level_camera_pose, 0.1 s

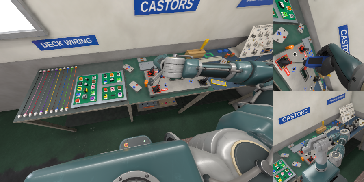R 153 419 395, 41 85 33, -51 -8 86, 35, tips 5 22 123, 22 70 125, 4 74 126, -12 78 121, -27 88 109. Base. Head -10 60. Camera 717, 0 87 50, 100 0 0
R538605349541585533449492586035t500500500i500500500m500500500r500500500l500500500 B500500500 E500500

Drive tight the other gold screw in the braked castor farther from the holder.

R542606346545585528462490592020t506542483i499479493m500485495r500494500 E501500
